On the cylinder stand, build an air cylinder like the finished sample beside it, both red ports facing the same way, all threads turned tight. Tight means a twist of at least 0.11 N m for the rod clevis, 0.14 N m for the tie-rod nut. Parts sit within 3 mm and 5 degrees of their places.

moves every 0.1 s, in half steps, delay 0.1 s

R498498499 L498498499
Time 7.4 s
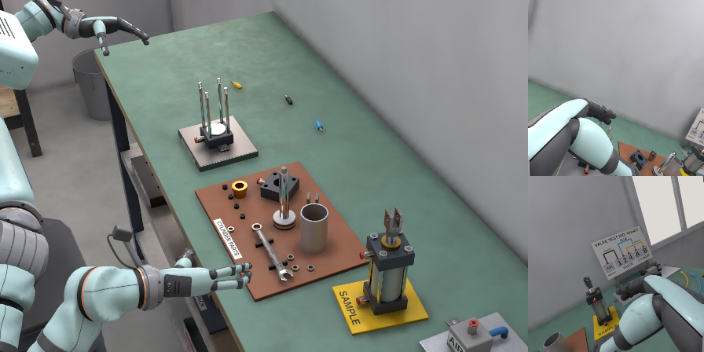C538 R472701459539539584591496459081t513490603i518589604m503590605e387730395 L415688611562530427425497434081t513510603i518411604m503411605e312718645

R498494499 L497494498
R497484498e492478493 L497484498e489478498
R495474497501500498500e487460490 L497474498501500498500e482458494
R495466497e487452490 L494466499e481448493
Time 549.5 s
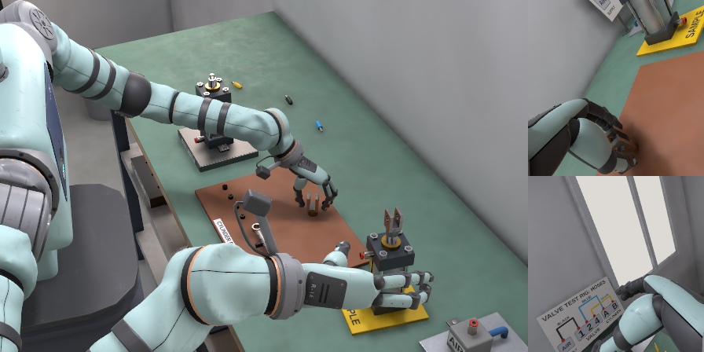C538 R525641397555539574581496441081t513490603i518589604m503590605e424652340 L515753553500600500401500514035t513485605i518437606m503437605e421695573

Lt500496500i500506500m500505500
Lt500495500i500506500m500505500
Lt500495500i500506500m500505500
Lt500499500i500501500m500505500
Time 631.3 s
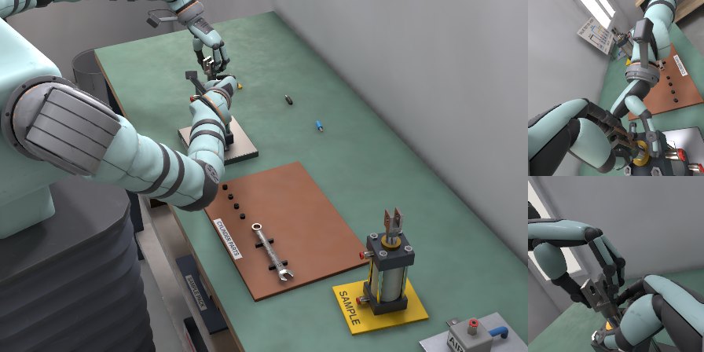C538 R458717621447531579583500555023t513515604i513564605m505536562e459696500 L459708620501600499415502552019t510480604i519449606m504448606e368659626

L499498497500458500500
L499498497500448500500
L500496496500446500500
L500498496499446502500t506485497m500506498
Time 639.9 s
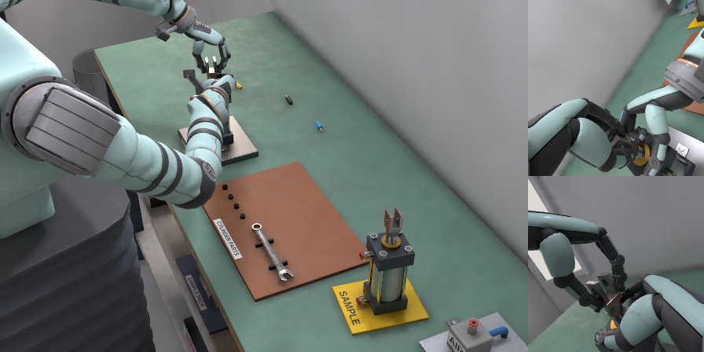C538 R457717622447531579583500555023t513515604i513564606m506537563e458696501 L460708620502600499401502490020t513479604i518446605m503446605e364654627

L499502495500468500500
Rm499499499 L499502497500462500500
Rm499500500 L501502498500464500500m500505498
L499502497500478500500
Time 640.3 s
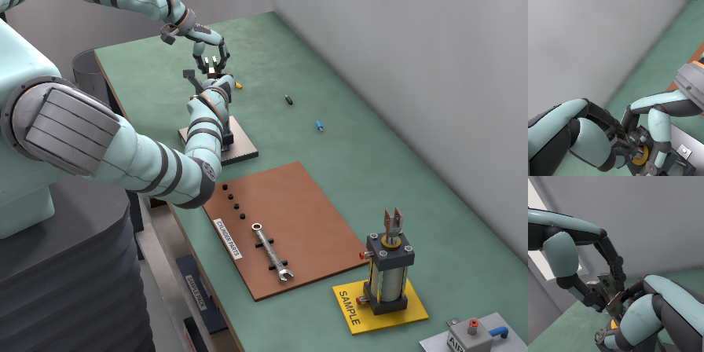C538 R457717622447531579583500555022t513515604i513564606m506536562e457696501 L460709620502600500405501470019t511478604i517447605m504446605e365655627

hold
Lt505488497
hold
L498500499499498502500
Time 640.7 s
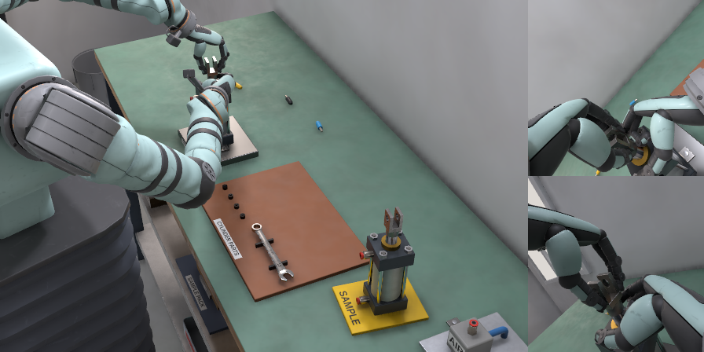C538 R457717622447531579583500555022t513515604i513564606m505536562e457696501 L460709620502600500408502461019t510478604i518447605m503446605e365655627

L498500499499492502500
L498500499500486500500
L498500499500484500500
L498500499500484500500t505487497
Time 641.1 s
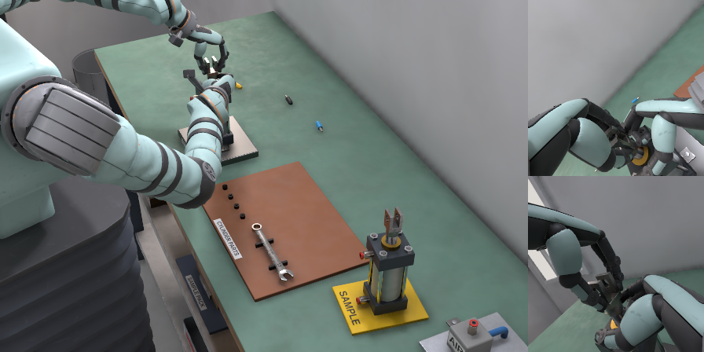C538 R457717622447531579583500555023t513515604i513564606m505536562e457696501 L460709620502600499411501455019t511478604i518447605m503446605e366656627

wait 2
Lt505488497
Lt502494499i500503499m500502499
L499500497t499500500i500499500m500499500
Lt500501500
Lt500502500i500498500m500498500
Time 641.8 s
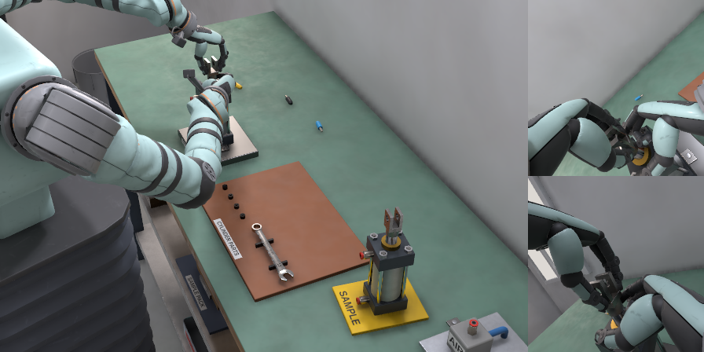C538 R457717622447531579583500555023t513515604i513564606m505536562e457696501 L460709620502600499413501450021t511479604i518446605m503445605e367656626

Rm501501500 Lt500502500i500498500m500498500
Lt500503500i500497500m500497500
Lt501508500i500490500m500491500
Lt501507500i500490500m500490500
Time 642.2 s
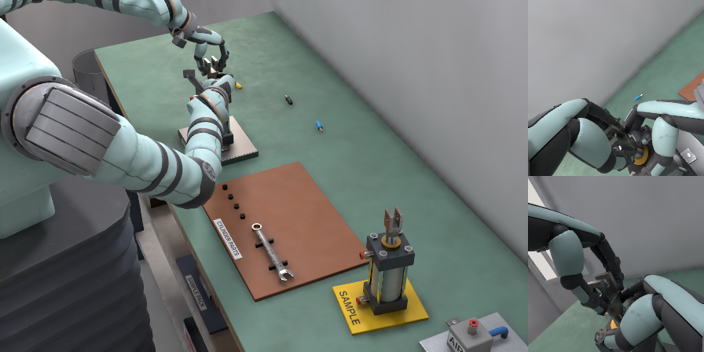C538 R457717622447531579583500555023t513515604i513564606m506537562e457696501 L460709620502600499413501450026t511482605i518444605m503443605e367656626

Lt501505500
L499496497
Lm500499500
hold
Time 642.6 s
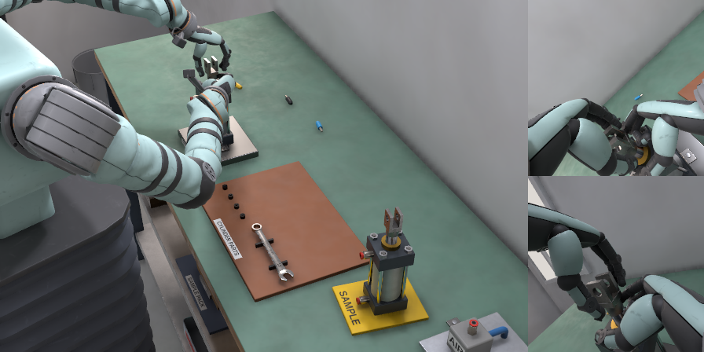C538 R457717622447531579583500555023t513515604i513564606m506537562e457696501 L460709620502600499413501450041t512488605i518434605m503434605e367656626

R504492489m499499501 L500484496
R513486473 L500464496
R520480461 L500446496
R526478455 L499434495
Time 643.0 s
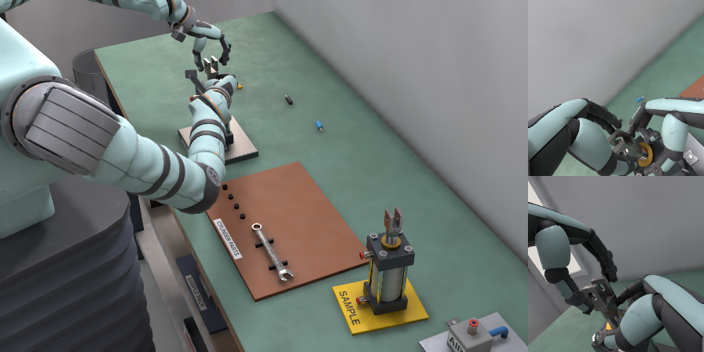C538 R459716619447531579583500555023t513515604i513563606m505536563e460697499 L460704620502600499413501450042t512488605i518434605m503433605e367654627

R528474452m500500499 L500428493
R531468451 L500426496
R531466451 L499436497
R531464451 L498448499
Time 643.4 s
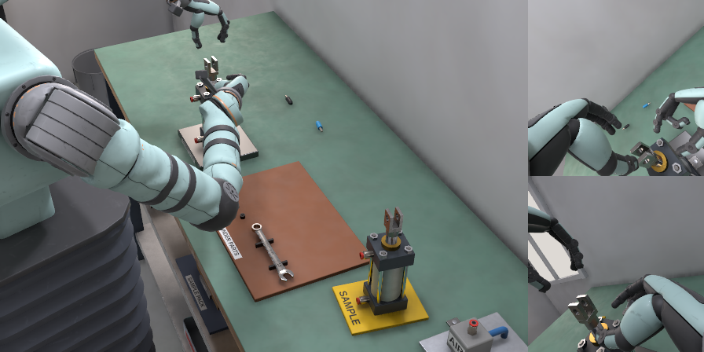C538 R466710608448531579583500555023t513515604i513563606m505536562e468697488 L460689620502600499413501450042t512488605i518434605m503433605e367646628

R525466457 L498466499
R519472467
R512482479 L499496497
hold
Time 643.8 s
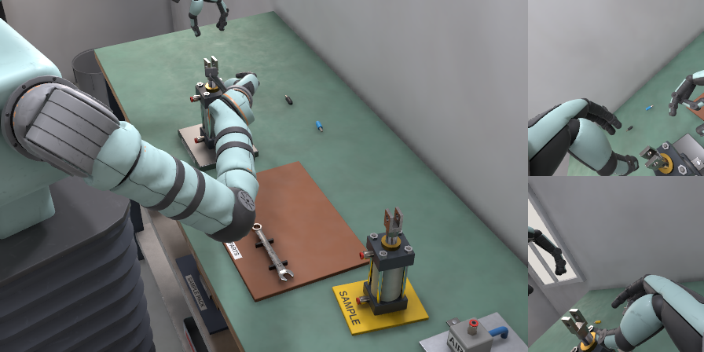C538 R471704600447531579583500555023t513515604i513563606m505536562e475695479 L460683620502600499413501450042t512488605i518434605m503433605e367642629

hold
hold
hold
hold
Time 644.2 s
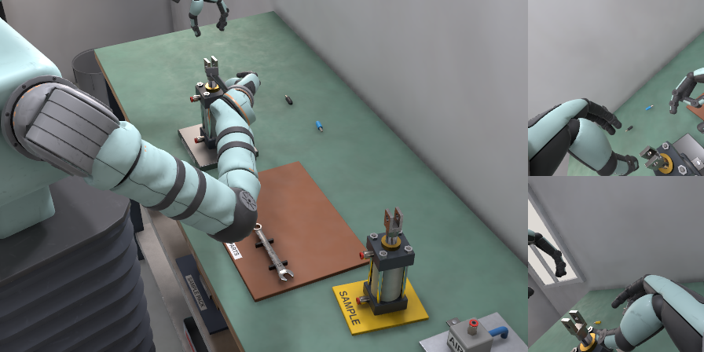C538 R472704600447531579583500555023t513515604i513563606m505536562e476695478 L460684620502600499413501450042t512488605i518434605m503433605e367642628

hold
hold
hold
hold
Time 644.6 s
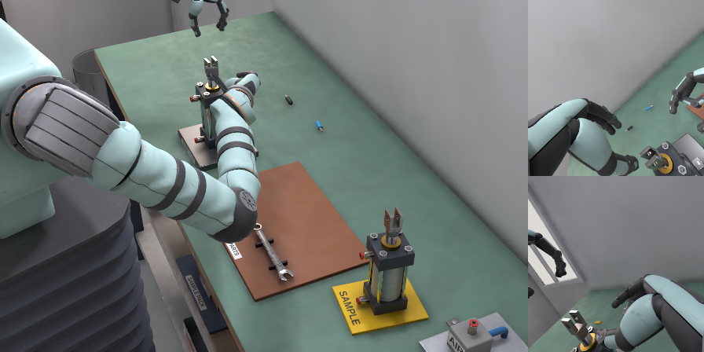C538 R472704600447531579583500555023t513515604i513563606m505536562e476695478 L460684620502600499413501450042t512488605i518434605m503433605e367642628

hold
hold
hold
hold
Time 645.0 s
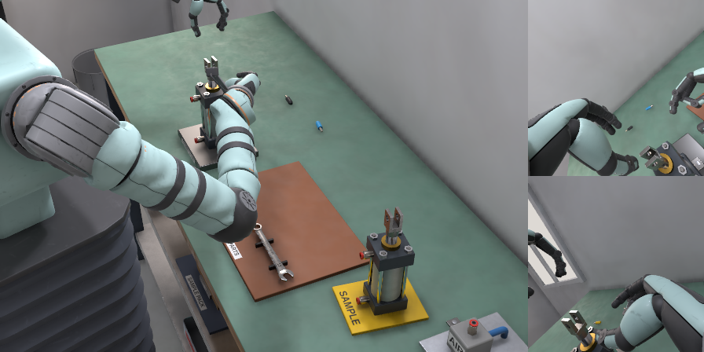C538 R471704600447531579583500555023t513515604i513563606m505536562e476695479 L460684620502600499413501450042t512488605i518434605m503433605e367642628

done
